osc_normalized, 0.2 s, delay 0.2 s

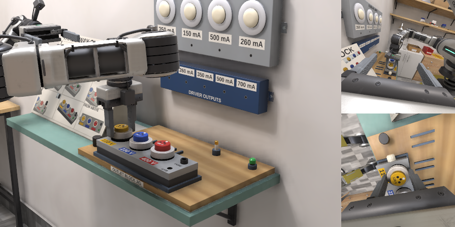R 420 -48 86, 0 0 -100, 100 3 0, 56. L 385 207 293, 8 -99 -7, -100 -8 1, 110. Camera -226 -1053 506, 60 74 -30, 78 -63 0

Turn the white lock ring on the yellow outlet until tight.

[0.003, -0.001, -0.001, 0.003, 0.005, -0.654, 0.18, 0.000, 0.000, 0.000, 0.000, 0.000, 0.000, -1.00]
